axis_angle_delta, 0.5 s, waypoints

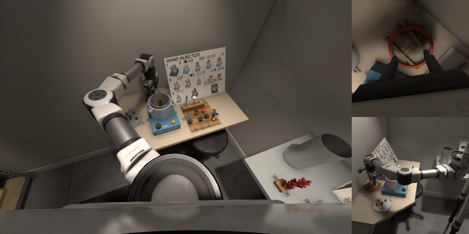R 855 144 58, 0 0 -100, 90 -43 0, 62. Base. Head -1 55. Camera 242 -1 624, 57 -1 -82, -2 -100 0

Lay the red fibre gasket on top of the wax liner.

position: 0.1 -0.2 -3.5; gripper: 7.8
base: 0.0 0.0 0.0
head: -0.1 0.0
